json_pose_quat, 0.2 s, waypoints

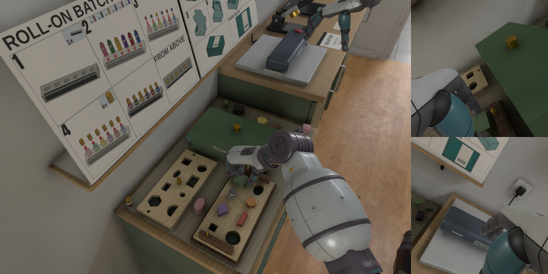R 631 -346 284, 4 0 -100, 100 -2 4, 119, tips 21 -14 152, 30 130 154, 6 130 155. L 624 203 54, 4 0 -100, -99 -17 -4, 18, tips 21 -30 153, 23 -82 155, 9 -55 79. Camera 357 695 783, 45 -55 -70, -79 -62 -2
{"right": {"position": [0.631, -0.346, 0.284], "rotation": [0.012, 0.712, 0.701, 0.013], "gripper": 0.119, "thumb": [0.021, -0.014, 0.152], "index": [0.030, 0.130, 0.154], "middle": [0.006, 0.130, 0.155]}, "left": {"position": [0.624, 0.203, 0.054], "rotation": [0.014, -0.764, 0.645, -0.014], "gripper": 0.018, "thumb": [0.021, -0.030, 0.153], "index": [0.023, -0.082, 0.155], "middle": [0.009, -0.055, 0.079]}}

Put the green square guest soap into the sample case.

{"right": {"position": [0.631, -0.346, 0.283], "rotation": [0.009, 0.713, 0.701, 0.010]}, "left": {"position": [0.623, 0.203, 0.054], "rotation": [0.013, -0.762, 0.647, -0.013], "gripper": 0.003, "thumb": [0.021, -0.035, 0.152], "index": [0.023, -0.077, 0.154]}}
